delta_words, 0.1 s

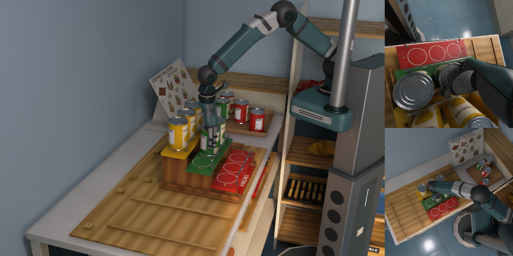R 66 757 1683, -17 80 58, 22 60 -77, 86, tips 16 31 127, 23 131 110, 4 133 117. Base. Camera 969, 0 41 91, 100 -1 0

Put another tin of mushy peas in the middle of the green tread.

R right 1 down 1 tipaway 0 open 10t508474499i502506495m500510494 B500500500
